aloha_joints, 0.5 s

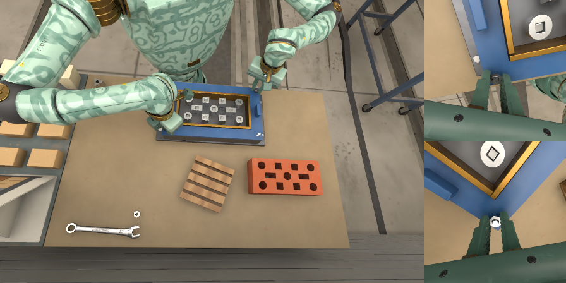R joints 90 57 -83 130 -132 114 106, 380 -233 81, -1 0 -100, 95 32 -1, 16. L joints 79 37 -71 124 126 -130 -108, 392 124 80, 0 0 -100, -84 -55 0, 16. Torso joints 279. Base. Camera 638 -283 691, -23 24 -94, 50 86 10
[1.373, 0.654, -1.240, 2.163, 2.201, -2.265, -1.878, 0.15, 1.578, 0.999, -1.457, 2.269, -2.299, 1.982, 1.854, 0.15, 0.279, 0.000, 0.000, 0.000]

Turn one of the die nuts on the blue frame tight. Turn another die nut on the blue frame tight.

[1.243, 0.611, -1.089, 2.162, 2.286, -2.481, -2.674, 0.09, 1.474, 0.996, -1.336, 2.272, -2.374, 2.068, 2.721, 0.09, 0.279, 0.000, 0.000, 0.000]
